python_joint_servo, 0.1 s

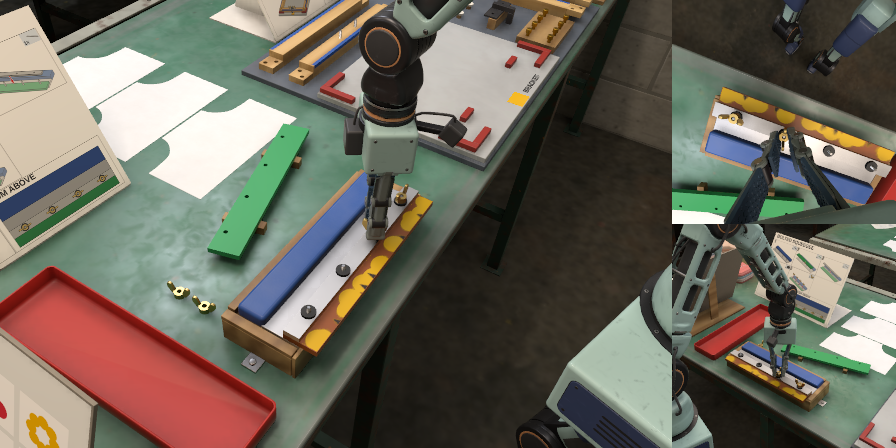R joints -11 27 3 120 -2 34 142, 426 97 912, -1 0 -100, -81 59 1, 14. Torso joints 385. Base. Camera 12 571 1520, 51 -49 -70, -65 -75 5
arm.servo_j([-0.193, 0.463, 0.054, 2.102, -0.040, 0.588, 2.479])
arm.gripper.move(0.014)
torso.move(0.385)
base.move(0.000, 0.000, 0.000)

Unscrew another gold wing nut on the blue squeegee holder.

arm.servo_j([-0.089, 0.463, 0.168, 2.107, -0.125, 0.589, 2.060])
arm.gripper.move(0.000)
